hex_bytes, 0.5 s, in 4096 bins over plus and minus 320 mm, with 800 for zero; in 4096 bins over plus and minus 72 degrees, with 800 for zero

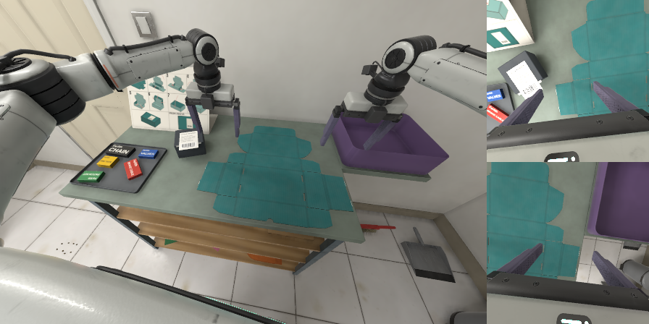R 336 350 411, 2 99 12, 99 0 -16, 128. L -90 350 479, 2 99 12, 99 0 -16, 128. Base. Head 14 47. Camera 513, 0 73 68, 100 0 0

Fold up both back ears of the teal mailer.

7E98069977FC7C67E46487EA7DD99F8067D381D500800800800800800
